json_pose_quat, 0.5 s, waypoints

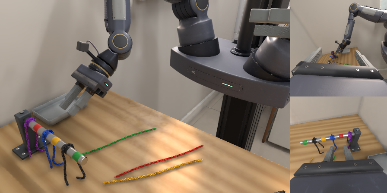R 642 -151 942, 83 -1 -56, -1 -100 0, 32. L 404 202 1186, 29 -96 -7, -87 -23 -44, 110. Camera 882 381 1313, -60 -61 -52, -71 70 0
{"right": {"position": [0.642, -0.151, 0.942], "rotation": [0.002, 0.883, -0.003, 0.468], "gripper": 0.032}, "left": {"position": [0.404, 0.202, 1.186], "rotation": [0.274, 0.474, -0.557, 0.625], "gripper": 0.110}}

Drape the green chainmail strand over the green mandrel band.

{"right": {"position": [0.565, -0.091, 0.843], "rotation": [0.011, 0.891, -0.024, 0.454]}, "left": {"rotation": [0.273, 0.474, -0.557, 0.625]}}
